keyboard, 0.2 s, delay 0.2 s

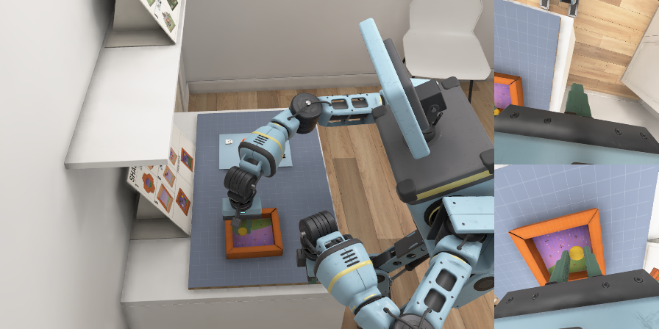R -44 1210 966, -1 100 0, -100 -1 -6, 27. L 141 1145 747, 0 100 0, 4 0 -100, 0. Base. Camera 1279, -2 70 72, 100 2 0

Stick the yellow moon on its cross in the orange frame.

R> x4 B 0 4 0.0
